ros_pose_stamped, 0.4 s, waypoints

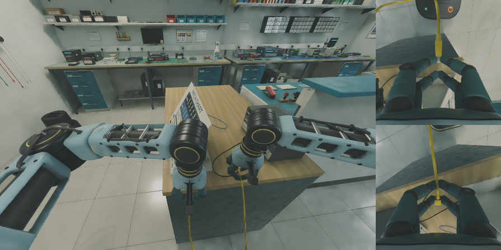R 403 -171 951, 10 -2 -99, 18 98 0, 0, tips 19 -4 129, 19 5 130, -19 10 130, -19 -13 131. L 330 2 959, 5 0 -100, -1 100 0, 1, tips 19 9 130, 19 -8 130, -19 -5 130, -19 5 130. Base. Camera 141 1 1351, 80 2 -60, 2 -100 0
right_pose: {position: {x: 0.4027, y: -0.1705, z: 0.9505}, orientation: {x: 0.088, y: 0.995, z: -0.005, w: 0.052}}
right_gripper: {position: 0.0000}
right_thumb: {thumb_x: 0.0188, thumb_y: -0.0036, thumb_z: 0.1289}
right_index: {index_x: 0.0186, index_y: 0.0052, index_z: 0.1300}
right_middle: {middle_x: -0.0186, middle_y: 0.0102, middle_z: 0.1304}
right_ring: {ring_x: -0.0186, ring_y: -0.0127, ring_z: 0.1308}
left_pose: {position: {x: 0.3295, y: 0.0016, z: 0.9594}, orientation: {x: -0.004, y: 1.000, z: 0.002, w: 0.026}}
left_gripper: {position: 0.0011}
left_thumb: {thumb_x: 0.0187, thumb_y: 0.0089, thumb_z: 0.1300}
left_index: {index_x: 0.0186, index_y: -0.0085, index_z: 0.1298}
left_middle: {middle_x: -0.0186, middle_y: -0.0046, middle_z: 0.1299}
left_ring: {ring_x: -0.0186, ring_y: 0.0050, ring_z: 0.1300}
base: {forward: 0.0000, left: 0.0000, turn_left: 0.000}

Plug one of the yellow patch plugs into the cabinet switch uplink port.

right_pose: {position: {x: 0.4020, y: -0.1705, z: 0.9507}, orientation: {x: 0.089, y: 0.995, z: -0.002, w: 0.053}}
right_thumb: {thumb_x: 0.0187, thumb_y: 0.0246, thumb_z: 0.1075}
right_index: {index_x: 0.0186, index_y: -0.0356, index_z: 0.0911}
right_middle: {middle_x: -0.0186, middle_y: -0.0333, middle_z: 0.0915}
right_ring: {ring_x: -0.0186, ring_y: 0.0329, ring_z: 0.0919}
left_pose: {position: {x: 0.3288, y: 0.0017, z: 0.9597}, orientation: {x: -0.009, y: 1.000, z: 0.001, w: 0.024}}
left_gripper: {position: 0.0000}
left_thumb: {thumb_x: 0.0187, thumb_y: -0.0129, thumb_z: 0.1173}
left_index: {index_x: 0.0186, index_y: 0.0237, index_z: 0.1067}
left_middle: {middle_x: -0.0186, middle_y: 0.0264, middle_z: 0.1066}
left_ring: {ring_x: -0.0186, ring_y: -0.0262, ring_z: 0.1066}
base: {forward: 0.0028, left: -0.0086, turn_left: 0.012}
